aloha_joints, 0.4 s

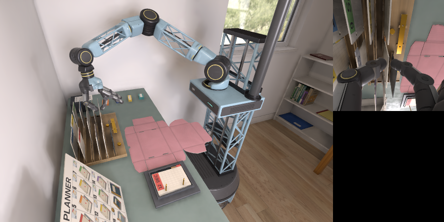R joints 46 63 71 89 -52 76 -149, 764 -49 175, -11 10 -99, -99 -3 11, 7, tips 0 -16 175, 30 125 156, 0 14 178, -30 125 157. Torso joints 504. Base. Camera 728 865 717, -31 -78 -55, -94 35 3
[0.799, 1.092, 1.232, 1.552, -0.916, 1.323, -2.607, 0.04, 0.000, -0.016, 0.175, 0.030, 0.125, 0.156, 0.000, 0.014, 0.178, -0.030, 0.125, 0.157, 0.504, 0.000, 0.000, 0.000]

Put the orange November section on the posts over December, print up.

[0.793, 1.109, 1.210, 1.562, -0.932, 1.293, -2.602, 0.04, 0.000, -0.016, 0.176, 0.030, 0.125, 0.156, 0.000, 0.014, 0.178, -0.030, 0.125, 0.157, 0.504, 0.000, 0.000, 0.000]
